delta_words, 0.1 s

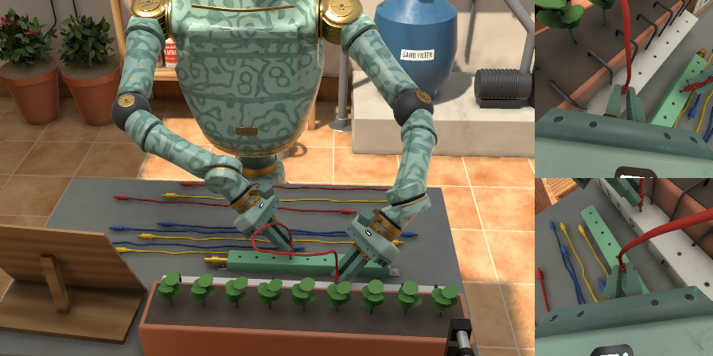R 12 924 1066, 63 71 -29, -44 2 -90, 11. L 121 918 958, -65 69 -32, -44 0 90, 11. Base. Camera 993, -2 57 82, 100 3 0

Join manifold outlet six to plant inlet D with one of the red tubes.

R down 8 near 1 close 11 L left 1 down 7 close 11
